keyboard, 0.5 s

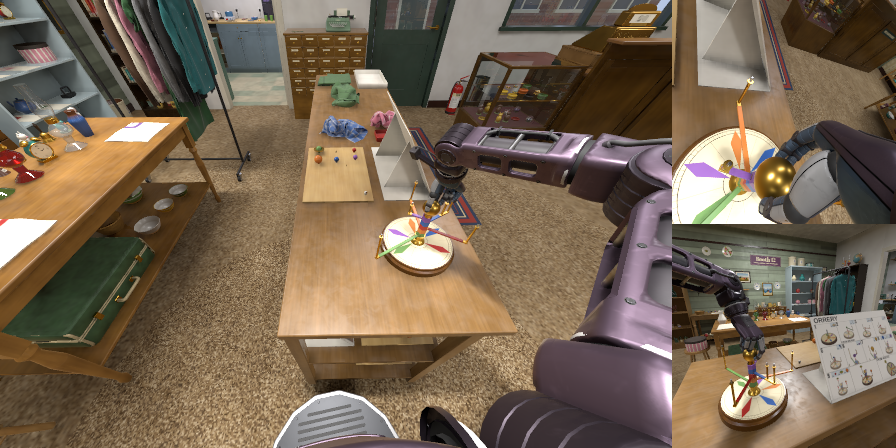R 261 409 448, -19 97 -17, 72 26 65, 40, tips 13 13 105, 20 65 106, 6 66 106, -8 35 48, -18 34 44. Base. Head -10 47. Camera 589, 0 73 68, 100 0 0

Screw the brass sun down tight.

> r6 z14 thumb 0 -11 0 index 0 10 0 middle 0 9 0 ring 1 0 3 little 0 -1 4
